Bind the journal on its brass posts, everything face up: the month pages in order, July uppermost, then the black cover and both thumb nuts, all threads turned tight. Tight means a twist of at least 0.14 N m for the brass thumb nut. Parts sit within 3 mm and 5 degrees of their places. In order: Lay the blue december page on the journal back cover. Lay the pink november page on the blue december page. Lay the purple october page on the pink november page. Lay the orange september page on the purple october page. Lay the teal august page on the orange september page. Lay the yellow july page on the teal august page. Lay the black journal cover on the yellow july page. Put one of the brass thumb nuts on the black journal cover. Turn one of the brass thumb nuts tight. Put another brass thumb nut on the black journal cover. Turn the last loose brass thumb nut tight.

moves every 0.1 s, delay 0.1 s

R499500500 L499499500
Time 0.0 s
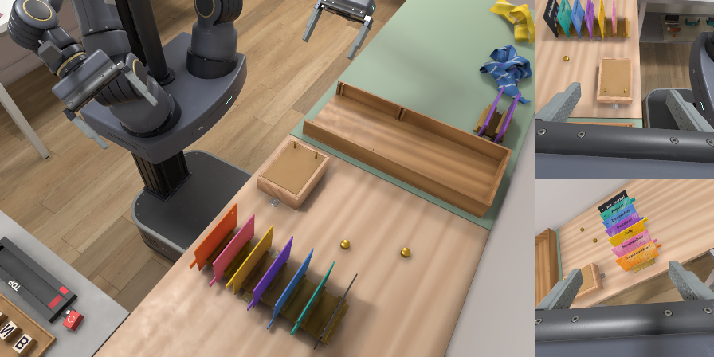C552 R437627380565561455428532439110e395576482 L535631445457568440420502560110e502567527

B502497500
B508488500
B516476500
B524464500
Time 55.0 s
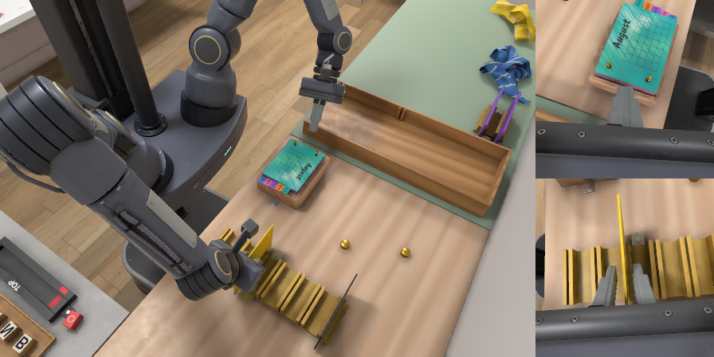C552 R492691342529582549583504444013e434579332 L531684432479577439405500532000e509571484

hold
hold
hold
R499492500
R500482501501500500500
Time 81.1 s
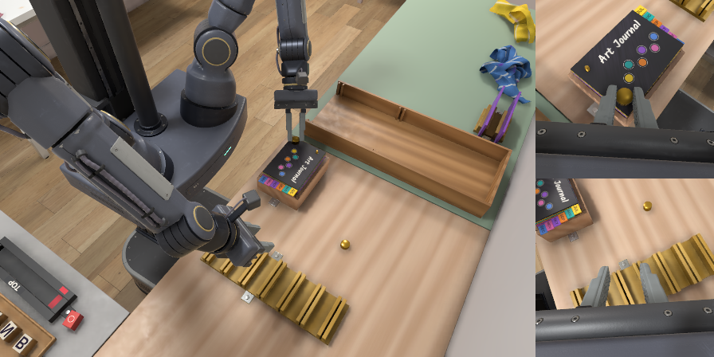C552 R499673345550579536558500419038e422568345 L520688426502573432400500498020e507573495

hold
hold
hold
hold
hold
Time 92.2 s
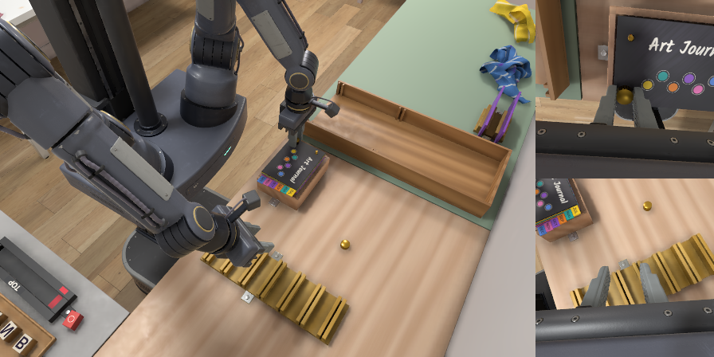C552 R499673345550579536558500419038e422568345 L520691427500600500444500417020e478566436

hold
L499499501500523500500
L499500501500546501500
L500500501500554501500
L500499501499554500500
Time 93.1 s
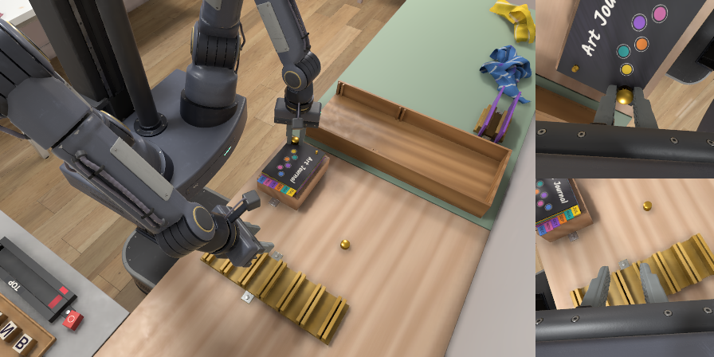C552 R499673345550579536558500419038e422568345 L520691427500600501407500536020e489564450

L500500501500554501500
L500500501500554500500
L500500501500555500500
L499500501500553501500
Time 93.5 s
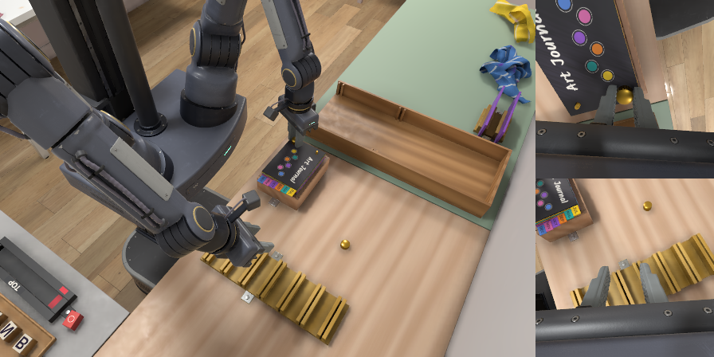C552 R499673345550579536558500419038e422568345 L520691427501600500453500588020e493564455

L499500501500554500500
L499500500500554500500
L499499500501553500500
L499500500501554500500
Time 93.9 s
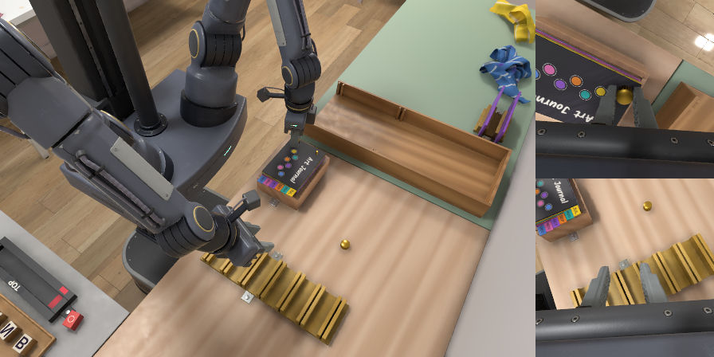C552 R499673345550579536558500419038e422568345 L520691427501600500532500595020e498565461

L499500501500554500500
L500500501500554500500
L500500501501554500500
L499499501500555500500
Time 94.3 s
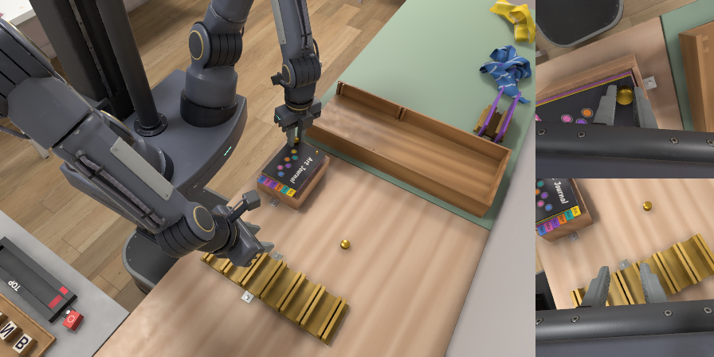C552 R499673345550579536558500419038e422568345 L520691427500600500591500542020e502566466

L499500500500555500500
L499500500500554499500
L499499500500554500500
L499500501500554500500
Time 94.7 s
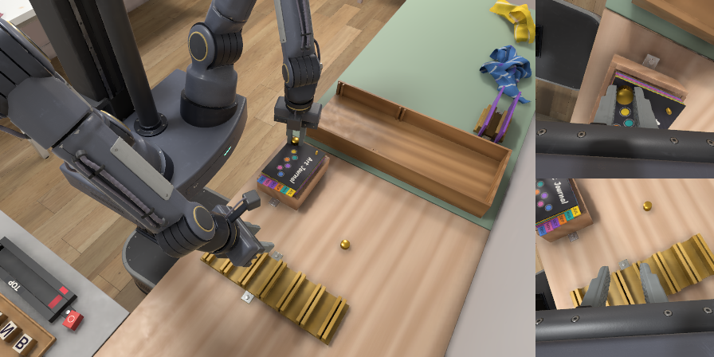C552 R499673345550579536558500419038e422568345 L520691427500600500593500462020e505568470

L500500501500554500500
L499499501500554500500
L499499500500554500500
L499500500499554500500
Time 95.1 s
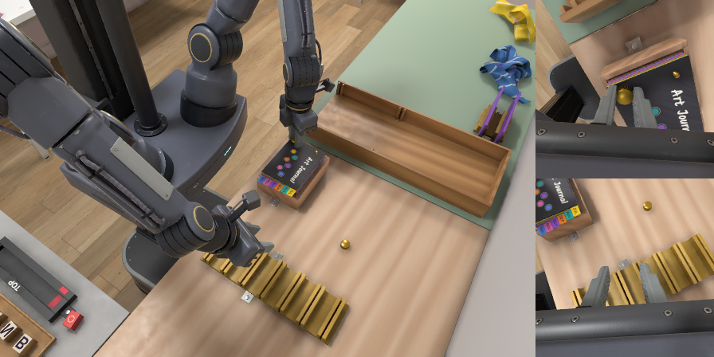C552 R499673345550579536558500419038e422568345 L520691427500600500536500407020e509570474

L500500501499553500500
L500499501500554500500
L499500500500554500500
L499500500500555500500
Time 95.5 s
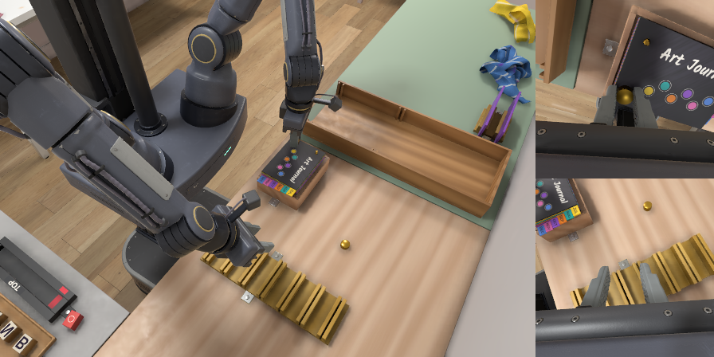C552 R499673345550579536558500419038e422568345 L520691427499600500458500409020e512572477

L499500501500555500500
L499499501500551500500
L499499501500531500500
hold
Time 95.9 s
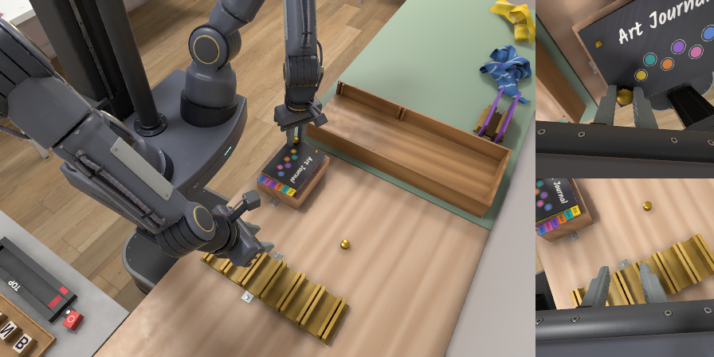C552 R499673345550579536558500419038e422568345 L520691427500600500407500463020e515574480

hold
hold
L500500500500500500510
L500500500500500500509
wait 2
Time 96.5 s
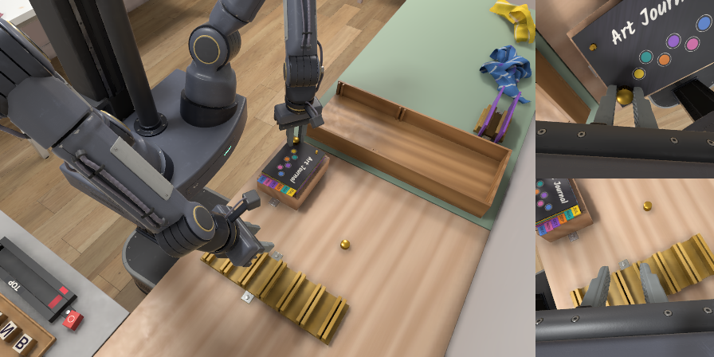C552 R499673345550579536558500419038e422568345 L520691427500600500406500466030e515575480

L499499501
hold
L499499501500487500500
L499500501500463500500
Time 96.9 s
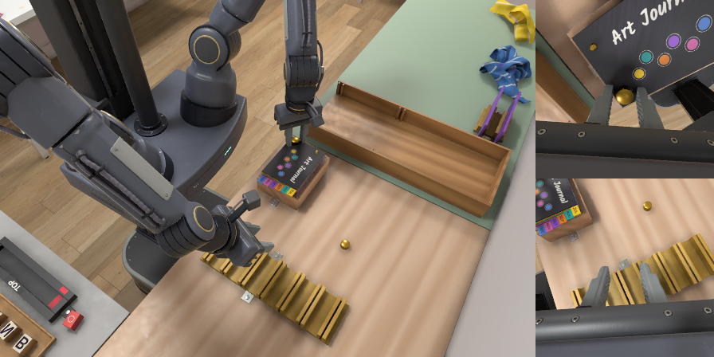C552 R499673345550579536558500419038e422568345 L520691427500600500407500464029e515575480

L499500500500447500500
L499499500500442500500
L500499500500441500500
L499500500500440499500
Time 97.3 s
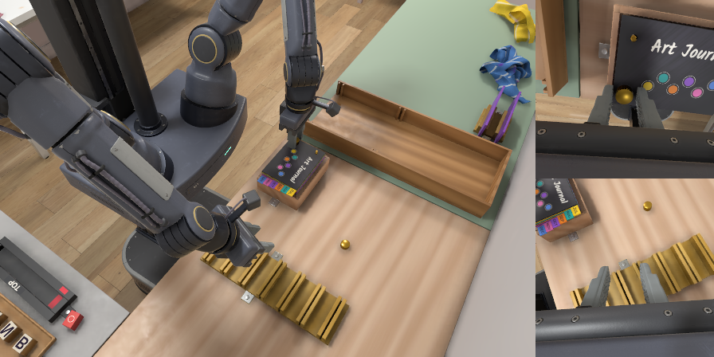C552 R499673345550579536558500419038e422568345 L520691427499600500470500405029e512572477

L499500501500441499500
L499499501500442500500
L499499501500441500500
L500499500500440500500
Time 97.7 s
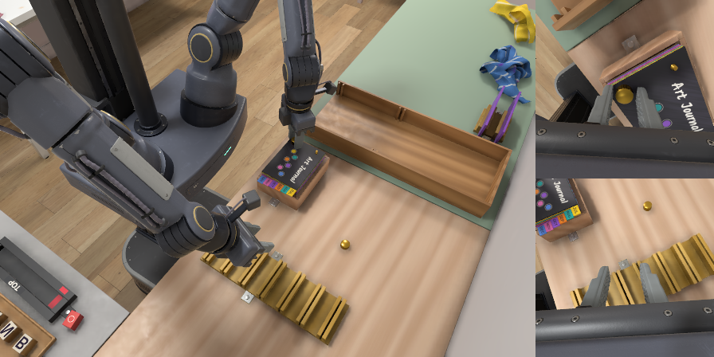C552 R499673345550579536558500419038e422568345 L520691427500600500555500416029e508569473

L500500500500441500500
L499500501500442500500
L499500501500442500500
L499499501500441500500
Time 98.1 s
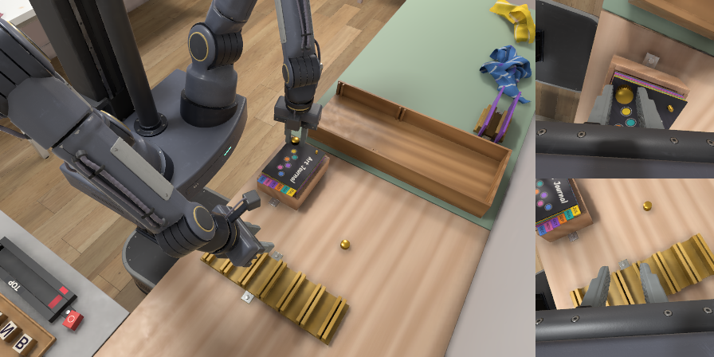C552 R499673345550579536558500419038e422568345 L520691427500600500598500478029e506568471

L499499501500440500500
L499499500500440500500
L500500500500442500500
L500500501500441500500e489496485
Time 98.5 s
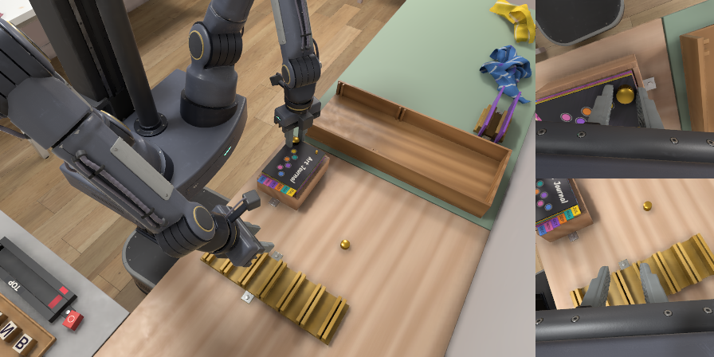C552 R499673345550579536558500419038e422568345 L520691427500600500578500562029e502566467

L499500501500440500500
L499499500500440500500
L499499501500442500500
L499499501500440500500
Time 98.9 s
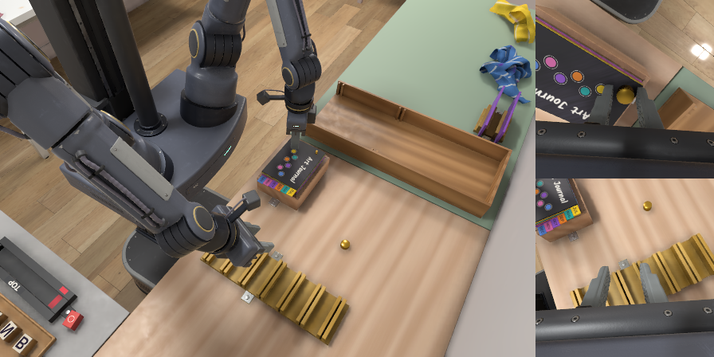C552 R499673345550579536558500419038e422568345 L520691427500600500501500600029e497565460

L499500501500441500500
L500500500500441500500
L500500500500441500500
L499499501500441500500
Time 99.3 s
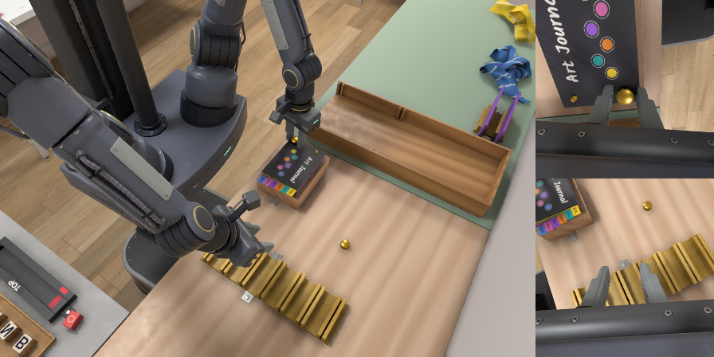C552 R499673345550579536558500419038e422568345 L520691427500600500422499563029e492564454

L499499501500441500500
L499500501500441500500
L500500500500442500500
L499500501500441500500
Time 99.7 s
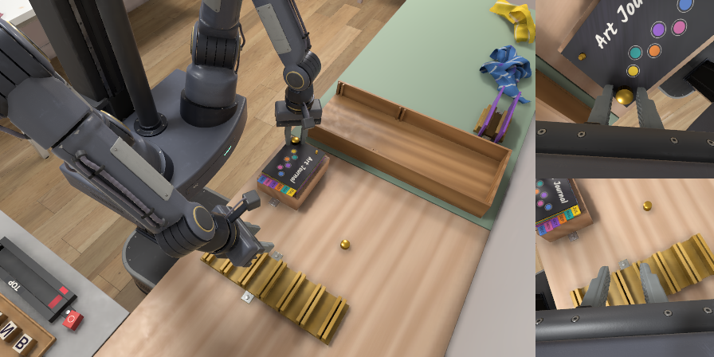C552 R499673345550579536558500419038e422568345 L520691427499600500402499479029e486564446

L499499501500442500500
L499500502501441500500e473512462
L500500500501454500471e472516459
L500499499500479499500
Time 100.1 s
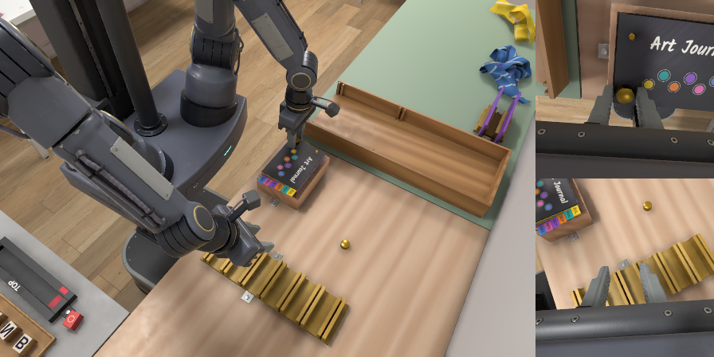C552 R499673345550579536558500419038e422568345 L519691428499600500453500412029e477567434

hold
L499500502499500500500
hold
hold
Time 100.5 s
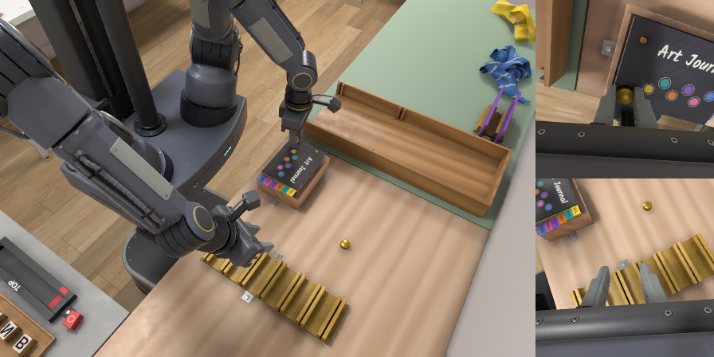C552 R499673345550579536558500419038e422568345 L520691427500600499462499407020e473569429

hold
hold
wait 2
L500500501500522500500
L500500501500544500500
